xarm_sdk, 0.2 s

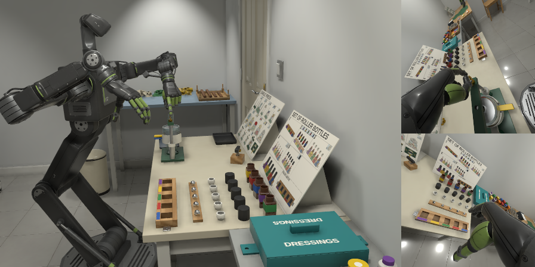R 364 -426 312, -1 0 -100, 100 0 -1, 96, tips 15 -12 123, 21 106 124, 4 106 125, -13 107 122, -28 104 102. L 361 55 231, -1 -1 -100, -50 87 0, 0, tips 33 -78 95, 26 -113 120, 5 -40 64, -10 -37 59, -22 -37 55. Base. Camera 826 -1551 597, -19 94 -28, 98 19 -3
right.set_servo_cartesian([364.0, -426.0, 312.5, -179.6, -0.2, 90.0])
right.set_gripper_position(850)
right.move_thumb(15.0, -12.0, 123.1)
right.move_index(21.1, 105.7, 124.2)
right.move_middle(4.0, 106.3, 125.3)
right.move_ring(-12.5, 106.7, 121.6)
right.move_little(-28.1, 104.4, 102.2)
left.set_servo_cartesian([361.4, 54.7, 231.1, -179.8, -1.0, -150.2])
left.set_gripper_position(0)
left.move_thumb(32.9, -78.5, 94.6)
left.move_index(25.7, -112.9, 120.1)
left.move_middle(5.5, -40.0, 64.1)
left.move_ring(-10.1, -37.3, 59.1)
left.move_little(-22.2, -37.3, 55.0)
base.move(0.0, 0.0, 0.0)

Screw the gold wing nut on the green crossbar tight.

right.set_servo_cartesian([363.9, -426.1, 312.5, -179.6, -0.2, 90.0])
right.move_thumb(14.9, -12.0, 123.1)
left.set_servo_cartesian([360.7, 54.0, 241.5, -179.8, -1.1, -150.4])
left.move_thumb(32.9, -78.9, 94.3)
left.move_index(29.7, -110.9, 121.2)
left.move_middle(5.5, -39.1, 64.6)
left.move_ring(-10.4, -37.8, 59.1)
left.move_little(-22.0, -36.9, 55.2)
base.move(-0.1, -0.1, 0.0)
